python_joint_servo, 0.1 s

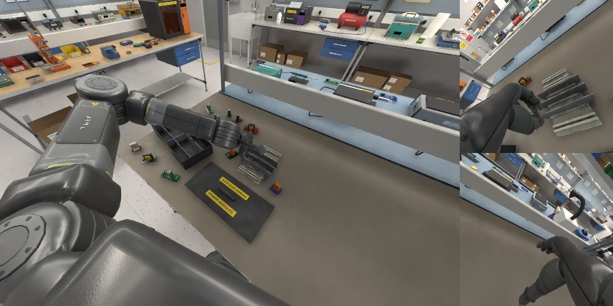R joints 137 84 -107 121 -104 95 -120, 381 -418 1174, 0 0 -100, 88 -48 0, 96, tips 15 -12 123, 21 106 124, 4 106 125, -13 107 122, -28 104 102. L joints 94 45 -110 120 40 -65 85, 463 140 942, 6 0 -100, -99 11 -6, 11, tips 15 -34 125, 23 -60 125, 6 -60 125, -10 -40 66, -21 -39 59. Torso joints 334. Base. Head 23 49. Camera 70 30 1422, 59 26 -76, 40 -92 -1
right.servo_j([2.391, 1.460, -1.869, 2.110, -1.823, 1.663, -2.086])
right.gripper.move(0.096)
right.move_thumb(0.015, -0.012, 0.123)
right.move_index(0.021, 0.106, 0.124)
right.move_middle(0.004, 0.106, 0.125)
right.move_ring(-0.013, 0.107, 0.122)
right.move_little(-0.028, 0.104, 0.102)
left.servo_j([1.635, 0.789, -1.920, 2.096, 0.703, -1.126, 1.487])
left.gripper.move(0.011)
left.move_thumb(0.015, -0.034, 0.125)
left.move_index(0.023, -0.060, 0.125)
left.move_middle(0.006, -0.060, 0.125)
left.move_ring(-0.010, -0.040, 0.066)
left.move_little(-0.021, -0.039, 0.059)
torso.move(0.334)
base.move(0.000, 0.000, 0.000)
head.move(0.410, 0.855)

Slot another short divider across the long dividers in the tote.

right.servo_j([2.398, 1.456, -1.863, 2.106, -1.816, 1.671, -2.089])
left.servo_j([1.628, 0.694, -1.927, 2.062, 0.698, -1.053, 1.437])
left.move_ring(-0.010, -0.041, 0.065)
torso.move(0.331)
